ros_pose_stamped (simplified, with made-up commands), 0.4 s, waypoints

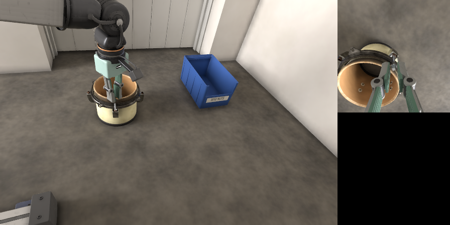R 907 338 161, 0 0 -100, -84 -54 0, 13. Base. Camera 859 -141 555, 32 65 -69, 94 -32 13
pose: {position: {x: 0.9075, y: 0.3375, z: 0.1610}, orientation: {x: -0.878, y: 0.478, z: 0.000, w: 0.001}}
gripper: {position: 0.0130}
base: {forward: 0.0000, left: 0.0000, turn_left: 0.000}

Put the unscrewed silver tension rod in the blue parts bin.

pose: {position: {x: 0.9075, y: 0.3375, z: 0.1600}, orientation: {x: -0.514, y: 0.858, z: -0.001, w: 0.001}}
